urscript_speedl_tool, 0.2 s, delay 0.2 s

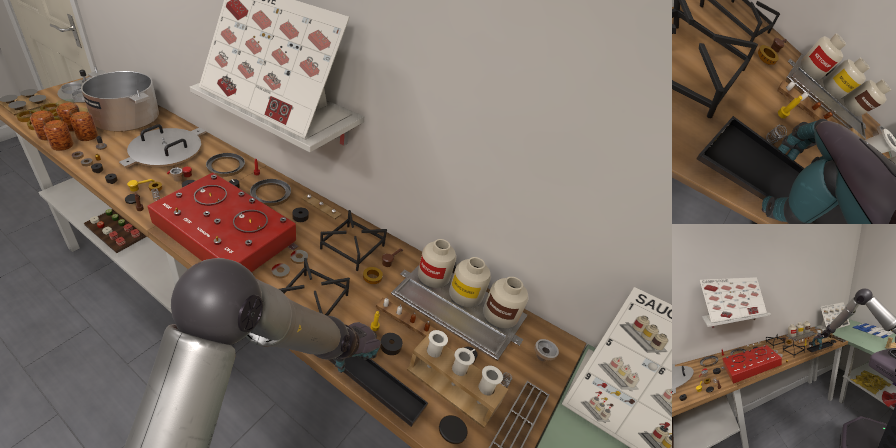R 79 902 593, 0 100 0, 64 0 77, 53, tips 16 12 125, 23 81 125, 5 81 125, -10 40 60, -21 40 55. Base. Camera 942, 3 65 76, 100 -5 0

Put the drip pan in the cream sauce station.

speedl(in_tool([0.003, -0.043, -0.158, 0.00, 0.00, 0.00]), a=5)
rq_move(152)
set_thumb([0.000, 0.000, 0.000])
set_index([0.000, 0.000, 0.000])
set_middle([0.000, 0.000, 0.000])
set_ring([0.000, 0.004, -0.007])
set_little([0.000, 0.000, 0.000])
set_base([0.000, 0.000, 0.00])
